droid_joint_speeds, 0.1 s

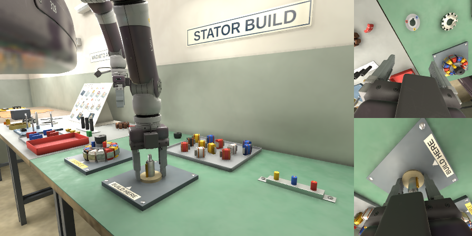R joints -60 70 20 65 0 23 153, 288 201 28, 0 0 -100, -100 4 0, 56. L joints 66 58 14 64 0 44 -75, 264 656 170, 0 -1 -100, -15 -99 1, 94. Torso joints 846. Base. Camera 181 -310 259, 33 93 -17, 94 -34 -2

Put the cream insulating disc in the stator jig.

[0.00, -0.08, 0.02, 0.06, 0.00, -0.01, 0.00, 0.27, -0.30, -0.37, 0.23, 0.44, -0.07, -0.37, 0.26, 0.00, 0.000, 0.000, 0.000, 0.00]
